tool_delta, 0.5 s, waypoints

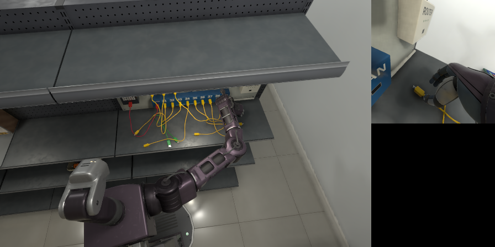R 279 896 602, 1 96 27, 100 0 -2, 28, tips 13 19 104, 17 60 105, 3 60 105, -11 60 102, -23 61 92. Base. Camera 2001, -1 87 50, 100 1 0

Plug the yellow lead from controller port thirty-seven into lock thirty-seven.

R508503544500499500499t500500500i500500500r500499500l500500500 B500500500
